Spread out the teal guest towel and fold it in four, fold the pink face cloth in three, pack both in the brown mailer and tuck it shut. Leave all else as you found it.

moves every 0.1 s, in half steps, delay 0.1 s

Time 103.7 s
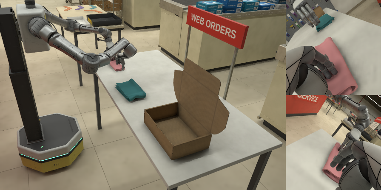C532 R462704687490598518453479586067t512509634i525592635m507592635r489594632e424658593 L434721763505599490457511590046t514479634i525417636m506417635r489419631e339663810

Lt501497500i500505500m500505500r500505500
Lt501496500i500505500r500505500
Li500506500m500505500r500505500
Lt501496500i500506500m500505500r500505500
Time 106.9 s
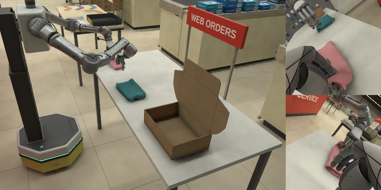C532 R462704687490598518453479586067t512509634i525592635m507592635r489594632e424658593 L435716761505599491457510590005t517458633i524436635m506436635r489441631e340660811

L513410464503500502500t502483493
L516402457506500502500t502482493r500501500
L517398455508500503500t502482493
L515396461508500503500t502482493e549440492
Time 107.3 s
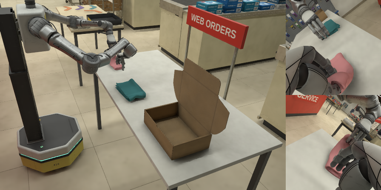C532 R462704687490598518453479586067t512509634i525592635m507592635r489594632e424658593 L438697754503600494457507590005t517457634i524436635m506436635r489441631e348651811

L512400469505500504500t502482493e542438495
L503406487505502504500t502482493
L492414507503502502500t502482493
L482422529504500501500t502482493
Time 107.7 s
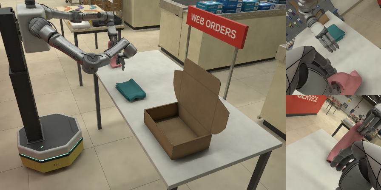C532 R462704687490598518453479586067t512509634i525592635m507592635r489594632e424658593 L440678749501600499458501591005t517457634i524436635m506436635r489441631e353639811

L472432549t502482493
L463438570t502482493
L457444585t502482493
L452448592t502482493
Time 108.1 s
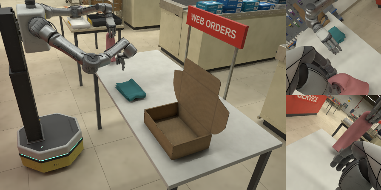C532 R462704687490598518453479586067t512509634i525592635m507592635r489594632e424658593 L435664760501600500457500590005t517457634i524436635m506436635r489441631e346631818

L450450593500502503500t502482493
L449450595t502482493
L451448596t502482493
L451448596t502482493
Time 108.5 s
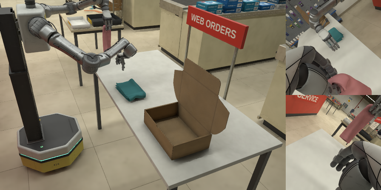C532 R462704687490598518453479586067t512509634i525592635m507592635r489594632e424658593 L425653779501600500458500591005t517457634i524436635m506436635r489441631e334625825

L450450593t502482493e453462522
L452452592t502482493
L455454584t502482493
L465464564t502482493
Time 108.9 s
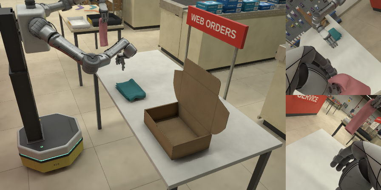C532 R462704687490598518453479586067t512509634i525592635m507592635r489594632e424658593 L415643798501600500458500591005t517457634i524436635m506436635r489441631e324618829

L477476543t502482493
L490488520t502482493
Lt502482493
Lt502482493
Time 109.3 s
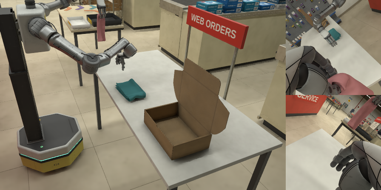C532 R462704687490598518453479586067t512509634i525592635m507592635r489594632e424658593 L411639806500600500458500591005t517457634i524436635m506436635r489441631e322616830

Lt502482493
Lt502482493
Lt502482493
Lt502482493 B500498500
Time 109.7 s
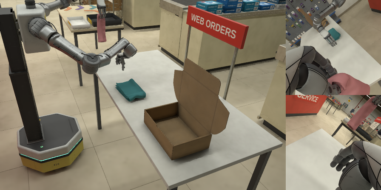C532 R462704687490598518453479586067t512509634i525592635m507592635r489594632e424658593 L411639806500600500458500591005t517457634i524436635m506436635r489441631e322616830

Lt502482493 B500491500
Lt502482493 B499480500
Lt502482493 B499468500
Lt502482493 B499458500
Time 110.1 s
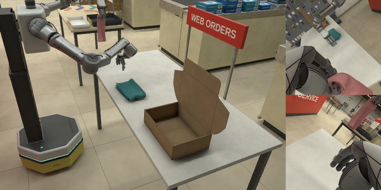C532 R464704683490598518453480586067t512509634i525592635m507592635r489594632e427658586 L413640803500600500458500591005t517457634i524436635m506436635r489441631e325616823

Lt502482493 B499449499
Lt502482493 B499442499
Lt502482493 B498436500
Lt502482493 B498432500
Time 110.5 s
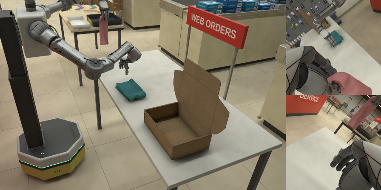C532 R473704662490598518453479586067t512509634i525592635m507592635r489594632e436658565 L422639781500600500458500591005t517457634i524436635m506436635r489441631e334616802

Lt502482493 B498430499
Lt502482493 B499429499
Lt502482493 B498430499
Lt502482493 B498433500
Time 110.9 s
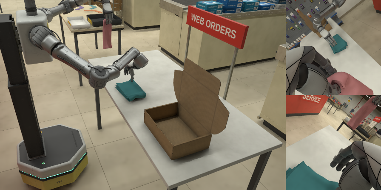C532 R484704635490598518453479586067t512509634i525592635m507592635r489594632e447658538 L434639754500600500458500591005t517457634i524436635m506436635r489441631e345616775

R497498500 Lt502482493 B498439499
Lt502482493 B499446499
Lt502482493 B499453499
Lt502482493 B499462500
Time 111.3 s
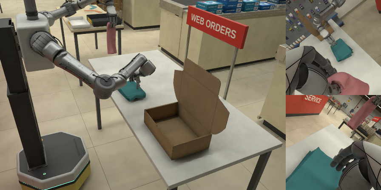C532 R494704612490598519453479586067t512509634i525592635m507592635r489594632e456658517 L444639731500600501459499591005t517457634i524436635m506436635r489441631e355616754

Lt502482493 B499473500
Lt502482493 B500484500
L492500507t502482493
Lt502482493
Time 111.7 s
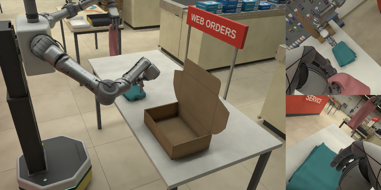C532 R498704603490598519453479586067t512509634i525592635m507592635r489594632e459658509 L448639722500600501459499591005t517457634i524436635m506436635r489441631e358616747

Lt502482493
Lt502482493
Lt502482493
Lt502482493
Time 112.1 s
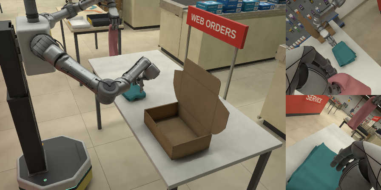C532 R497704604490598518453479586067t512509634i525592635m507592635r489594632e459658510 L447639723500600500458500591005t517457634i524436635m506436635r489441631e358616747

Lt502482493
Lt502482493
Lt502482493
Lt502482493
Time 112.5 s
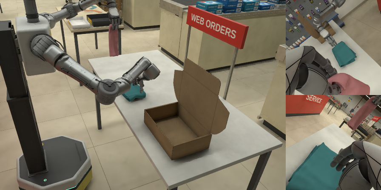C532 R498704603490598518453479586067t512509634i525592635m507592635r489594632e459658510 L447639723500600500458500591005t517457634i524436635m506436635r489441631e358616747

Lt502482493
Lt502482493
Lt502482493
Lt502482493
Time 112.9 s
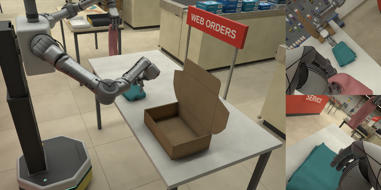C532 R498704603490598518453479586067t512509634i525592635m507592635r489594632e459658510 L447639723500600500458500591005t517457634i524436635m506436635r489441631e358616747

Lt502482493
Lt502482493
Lt502482493
Lt502482493
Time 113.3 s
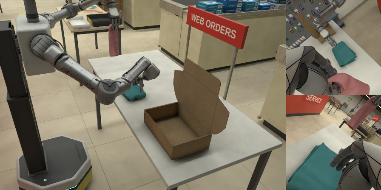C532 R498704603490598518453479586067t512509634i525592635m507592635r489594632e459658510 L447639723500600500458500591005t517457634i524436635m506436635r489441631e358616747

Lt502482493
Lt502482493
Lt502482493
Lt502482493
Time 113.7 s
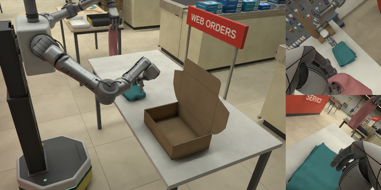C532 R498704603490598518453479586067t512509634i525592635m507592635r489594632e459658510 L447639723500600500458500591005t517457634i524436635m506436635r489441631e358616747

Lt502482493
Lt502482493
Lt502482493
R498506499 Lt502482493
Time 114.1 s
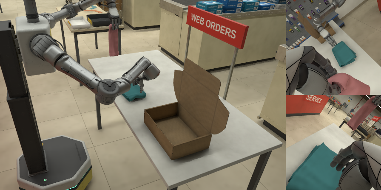C532 R498704603490598518453479586067t512509634i525592635m507592635r489594632e459658510 L447639723500600500458500591005t517457634i524436635m506436635r489441631e358616747

R497516498 Lt502482493
R497536498 Lt502482493
R498554496 Lt502482493
R498560496 Lt502482493
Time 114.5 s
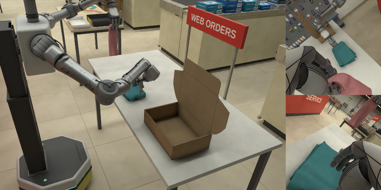C532 R497709603490598518453479586067t512509634i525592635m507592635r489594632e458661511 L447639723500600500458500591005t517457634i524436635m506436635r489441631e358616747

R497552498 Lt502482493
R498536499 Lt502482493
R498522499 Lt502482493
R498510499 Lt502482493
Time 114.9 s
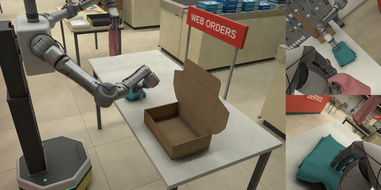C532 R498719603490598518453479586067t512509634i525592635m507592635r489594632e456665513 L447639723500600500458500591005t517457634i524436635m506436635r489441631e358616747

Lt502482493
Lt502482493
Rt500502500i500498500m500498500r500498500 Lt502482493
Rt501505500i500495500m500495500r500495500 Lt502482493
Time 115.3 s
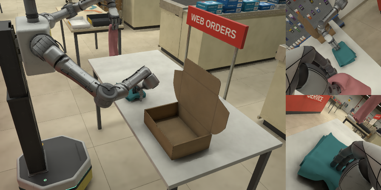C532 R498720603490598518453479586067t512509634i525592635m507592635r489594632e456665513 L447639723500600500458500591005t517457634i524436635m506436635r489441631e358616747

Lt502482493
Rt501505500i500495500m500495500r500495500 Lt502482493
Rt501504500i500495500m500495500r500495500 Lt502482493
Rt501504500i500495500m500495500r500495500 Lt502482493
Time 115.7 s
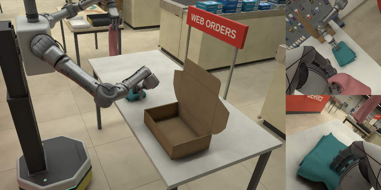C532 R498720603490598518453479586057t513514634i525587636m507588635r489588632e456665513 L447639723500600500458500591005t517457634i524436635m506436635r489441631e358616747

Rt501504500i500495500m500495500r500495500 Lt502482493
Rt501504500i500495500m500495500r500495500 Lt502482493
Rt501504500i500495500m500495500r500495500 Lt502482493
Rt501504500i500494500m500495500r500495500 Lt502482493
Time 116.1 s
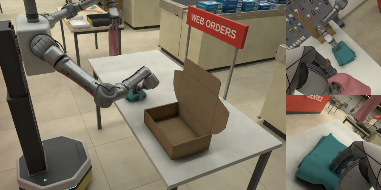C532 R497720603490598518453479586047t513519634i525582636m507582635r489581632e456665513 L447639723500600500458500591005t517457634i524436635m506436635r489441631e358616747

Rt501504500i500494500m500495500r500494500 Lt502482493
Ri500494500m500494500r500494500 Lt502482493
Rt501504501i500493500m500494500r500494500 Lt502482493
Rt501504500i500493499m500494499r500494500 Lt502482493
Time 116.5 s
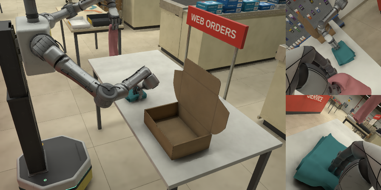C532 R497720603490598518453479586037t514523634i525576636m507577636r489574632e456665513 L447639723500600500458500591005t517457634i524436635m506436635r489441631e358616747

Rt501504500i500493499m500494499r500494500 Lt502482493
Rt501506500i500493500m500494500r500494500 Lt502482493
Rm500495500r500494500 Lt502482493
Rt501505500i499494500m500494500r500494500 Lt502482493
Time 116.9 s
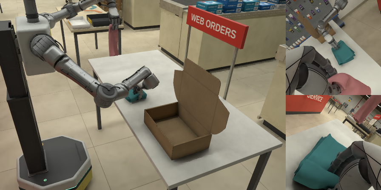C532 R497720603490598518453479586027t515527634i525570636m507572636r489567632e456665513 L447639723500600500458500591005t517457634i524436635m506436635r489441631e358616747

Rt501506500i499491499m500493499r500493499 Lt502482493
Rt501507500i500491499m500493499r500493499 Lt502482493
Rt501507500i500491499m500493499r500493499 Lt502482493
Rt500502499i500496499m500493499r500494500 Lt502482493
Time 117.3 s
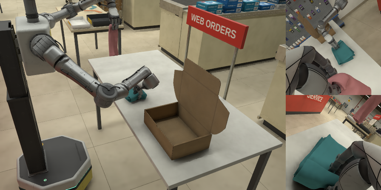C532 R497720603490598519453479586021t515530635i526565637m507568636r489561632e456665513 L447639723500600500458500591005t517457634i524436635m506436635r489441631e358616747

Rt501507498i499494498m499497498r500497499 Lt502482493
Rt502516496i498490497m499495498r500497499 Lt502482493
Rt503524494i498486496m499493497 Lt502482493
Rt503526492i497484494m500492497 Lt502482493
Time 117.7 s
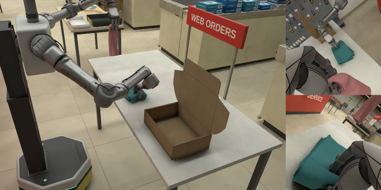C532 R497720603490598518453479586017t515532635i525563637m506566636r489559632e456665513 L447639723500600500458500591005t517457634i524436635m506436635r489441631e358616747

Rt503524492 Lt502482493
Rt502523492 Lt502482493
Rt502523492 Lt502482493
Rt502521493 Lt502482493
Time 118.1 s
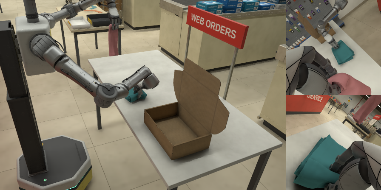C532 R498720603490598519453479586012t516535634i525562636m507565635r489559632e456665513 L447639723500600500458500591005t517457634i524436635m506436635r489441631e358616747

Rt502521493 Lt502482493
R497502498t502521493 Lt502482493
R496494499t502521493 Lt502482493
R495482504t502521493 Lt502482493
R493460509t502521493 Lt502482493
R488440516498500499500t502521493 Lt502482493
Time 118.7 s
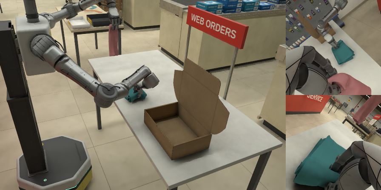C532 R497717604490598518453479586011t516536634i525562636m507564635r489559632e457664512 L447639723500600500458500591005t517457634i524436635m506436635r489441631e358616747

R484422523497500498500t502521493 Lt502482493
R481412531495500496500t502521493e525458507 Lt502482493
R479404537491500495500t502521493 Lt502482493
R475402542486500495500t502521493 Lt502482493
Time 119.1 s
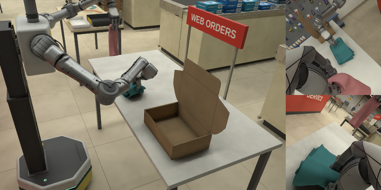C532 R494702609492599515453483587011t516536634i525562636m507564635r489558632e461656512 L447639723500600500458500591005t517457634i524436635m506436635r489441631e358616747

R474398546486500492500t502521493 Lt502482493
R475398549488500493500t502521493 Lt502482493
R475402549489502494500t502521493 Lt502482493
R477404553491502495500t502521493 Lt502482493
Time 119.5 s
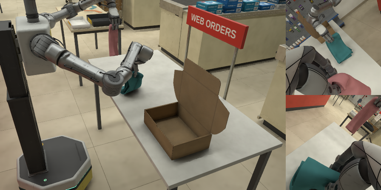C532 R489681618497600505453494588011t516535634i525561636m507564635r489558632e468645519 L447639723500600500458500591005t517457634i524436635m506436635r489441631e358616747

R477408558492502497500t502522493 Lt502482493
R478410564496502499500t502522493 Lt502482493
R478414567498504499500t502522492 Lt502482493
R479414570498504499500t502522492i498486495 Lt502482493
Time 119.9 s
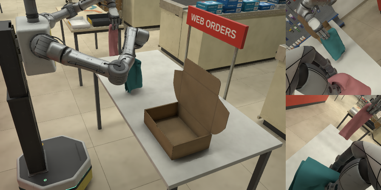C532 R485663631499600500454499589011t516535635i525561636m507563635r489558632e473636532 L447639723500600500458500591005t517457634i524436635m506436635r489441631e358616747

R480416571500504500500t502522492 Lt502482493
R482418572500504500500t502522492 Lt502482493
R482422569501506498500t502522492m499494498r500497499 Lt502482493
R482428562t502523492 Lt502482493
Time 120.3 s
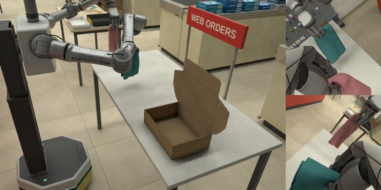C532 R482646646500600499457500590010t516535635i525560636m507563635r489558632e476626547 L447639723500600500458500591005t517457634i524436635m506436635r489441631e357616747

R486446545503504500500t502523492 Lt502482493
R492464527t502523492 Lt502482493
R497484510t502523492 Lt502482493
Rt502523492 Lt502482493
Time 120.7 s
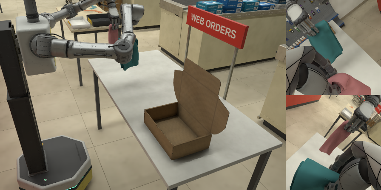C532 R479636655500600500459500591010t516535635i525560636m506563635r489557632e476621555 L447639723500600500458500591005t517457634i524436635m506436635r489441631e357616747

R498498496t502523492 Lt502482493
Rt502523492 Lt502482493
Rt502523492 Lt502482493
Rt502523492 Lt502482493
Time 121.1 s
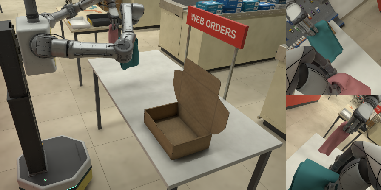C532 R479636655500600501459499591010t516535635i525560636m506563635r489557632e476621555 L447639723500600500458500591005t517457634i524436635m506436635r489441631e357616747

R499498494t502523492 Lt502482493
R501498493t502523492 Lt502482493
Rt502523492 Lt502482493
Rt502523492 Lt502482493
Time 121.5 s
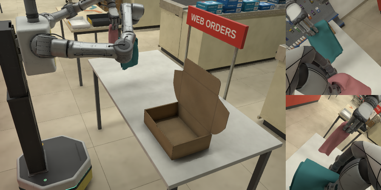C532 R480636655500600501459499591010t516535635i525560636m506563635r489557632e476621554 L447639723500600500458500591005t517457634i524436635m506436635r489441631e357616747

R498496496498500499500t502523492 Lt502482493
Rt502523492 Lt502482493
R497498498t502523492 Lt502482493
Rt502523492 Lt502482493
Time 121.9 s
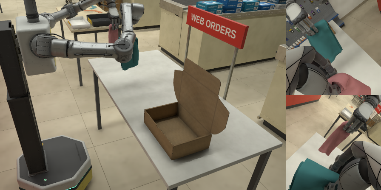C532 R480636655500600500459500591010t516535635i525560636m506563635r489557632e476621554 L447639723500600500458500591005t517457634i524436635m506436635r489441631e357616747

Rt502523492 Lt502482493
Rt502523492 Lt502482493
Rt502523492 Lt502482493
Rt502523492 Lt502482493
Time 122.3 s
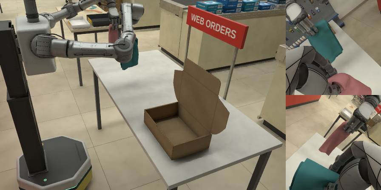C532 R479636655500600500459500591010t516535635i525560636m506563635r489557632e476621555 L447639723500600500458500591005t517457634i524436635m506436635r489441631e357616747

Rt502523492 Lt502482493
Rt502523492 Lt502482493
Rt502523492 Lt502482493
Rt502523492 Lt502482493
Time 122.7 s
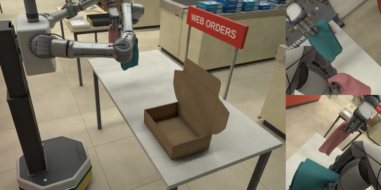C532 R479636655500600500459500591010t516535635i525560636m506563635r489557632e476621555 L447639723500600500458500591005t517457634i524436635m506436635r489441631e357616747

Rt502523492 Lt502482493 B500499500
Rt502523492 Lt502482493 B500495500
Rt502523492 Lt502482493 B500489500
Rt502523492 Lt502482493 B500482500
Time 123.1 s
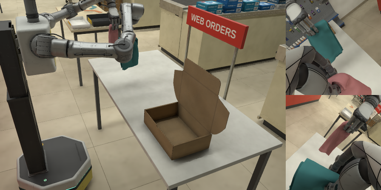C532 R480636654500600500459500591010t516535635i525560636m506563635r489557632e477621553 L447640722500600500458500591005t517457634i524436635m506436635r489441631e358616745

Rt502523492 Lt502482493 B501474499
Rt502523492 Lt502482493 B501467499
Rt502523492 Lt502482493 B501460500
Rt502523492 Lt502482493 B500454500
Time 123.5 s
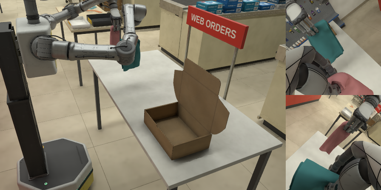C532 R485636643500600500459500591010t516535635i525560636m506563635r489557632e483621540 L453639711500600500459500591005t517457634i524436635m506436635r489441631e364616733

Rt502523492 Lt502482493 B501448499
Rt502523492 Lt502482493 B501443499
Rt502523492 Lt502482493 B501438499
R501498496t502523492 Lt502482493 B501434499
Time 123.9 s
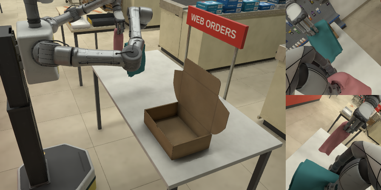C532 R494636623500600500459500591010t516535635i525560636m506563635r489557632e492621519 L462639691500600500459500591005t517457634i524436635m506436635r489441631e374616712

Rt502523492 Lt502482493 B501431499
Rt502523492 Lt502482493 B501428499
Rt502523492 Lt502482493 B501425499
Rt502523492 Lt502482493 B502424499
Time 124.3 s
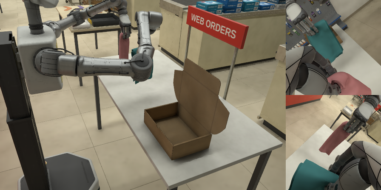C532 R507636596500600500460500591010t516535635i525560636m506563635r489557632e505621492 L475639665500600500459500591005t517457634i524436635m506436635r489441631e387616685

Rt502523492 Lt502482493 B502424499
Rt502523492 Lt502482493 B501424498
Rt502523492 Lt502482493 B501424498
Rt502523492 Lt502482493 B501426499
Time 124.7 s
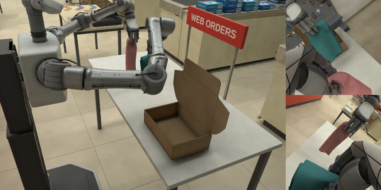C532 R521636567500600500460500592010t516535635i525560636m506563635r489557632e518621463 L489640635500600500459500591005t517457634i524436635m506436635r489441631e401616657

Rt502523492 Lt502482493 B501429499
Rt502523492 Lt502482493 B501432499
Rt502523492 Lt502482493 B501435499
Rt502523492 Lt502482493 B501439499
